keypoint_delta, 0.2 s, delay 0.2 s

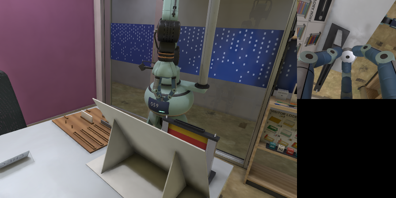R 70 238 681, 0 100 1, 68 -1 73, 18, tips 0 -16 146, 16 10 146, -13 8 146. Base. Camera 491, 2 34 94, 100 -7 0

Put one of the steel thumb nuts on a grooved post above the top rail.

R545514469515499506485500492t501517491i476486485m521490487
